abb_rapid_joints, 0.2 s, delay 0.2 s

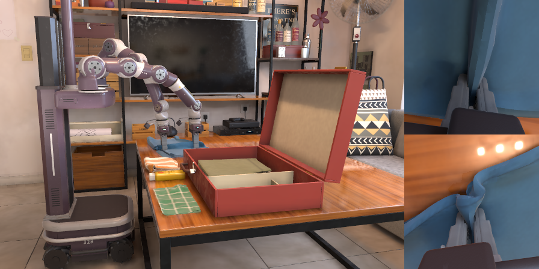R joints -18 89 0 46 0 43 15, 577 -24 18, 4 1 -100, 6 -100 0, 11. L joints -35 46 60 51 -7 21 46, 402 -38 17, 6 1 -100, 7 -100 -1, 13. Torso joints 568. Base. Camera 202 -1848 423, 22 96 -18, 98 -22 0
T_ROB_R: MoveAbsJ [-17.8,89.5,-0.5,46.0,-0.5,42.8,14.8], vmax, fine, tool0;
T_ROB_R: g_MoveTo 11.3;
T_ROB_L: MoveAbsJ [-35.1,45.8,59.6,50.7,-7.1,21.3,45.6], vmax, fine, tool0;
T_ROB_L: g_MoveTo 12.6;
Set_torso [568.0];
Set_base [0.0,0.0,0.0];

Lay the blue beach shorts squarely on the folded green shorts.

T_ROB_R: MoveAbsJ [-17.7,88.9,-0.3,46.5,-0.4,42.8,14.7], vmax, fine, tool0;
T_ROB_R: g_MoveTo 5.3;
T_ROB_L: MoveAbsJ [-35.1,45.2,59.7,51.1,-7.0,21.4,45.5], vmax, fine, tool0;
T_ROB_L: g_MoveTo 6.6;
Set_base [-0.1,0.0,0.0];
